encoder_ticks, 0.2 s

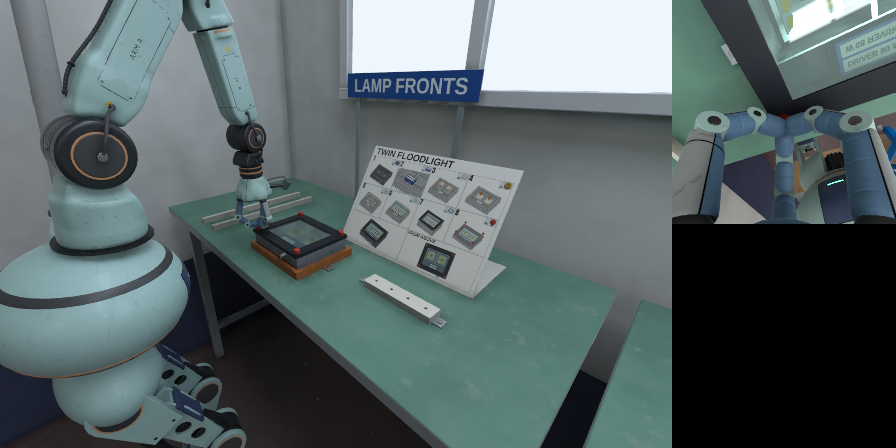R joints -12 22 138 -6 12 157, 301 69 70, 1 1 -100, -76 -65 -1, 0, tips 0 -7 130, 8 5 131, -7 4 130. Torso joints 291. Base. Camera -19 -722 450, 55 73 -41, 80 -61 -1
1912,2296,3623,1980,2189,3835,0,0,-7,130,8,5,131,-7,4,130,291,0,0,2048

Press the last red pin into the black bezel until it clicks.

1915,2336,3617,1961,2158,3851,27,0,16,111,-22,-12,97,23,-13,98,290,0,0,2048
